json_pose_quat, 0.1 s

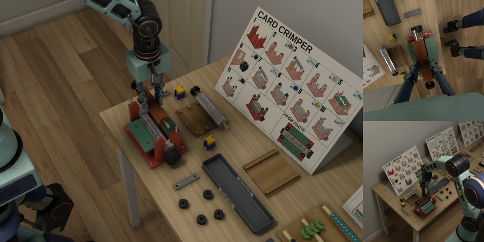R 447 -56 176, 1 0 -100, -100 4 -1, 30. Base. Camera 63 -766 1104, 35 51 -78, 83 -56 1
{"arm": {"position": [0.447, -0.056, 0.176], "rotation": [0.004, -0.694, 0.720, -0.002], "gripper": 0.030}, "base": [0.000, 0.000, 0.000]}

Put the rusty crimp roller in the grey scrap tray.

{"arm": {"position": [0.451, -0.070, 0.178], "gripper": 0.001}}
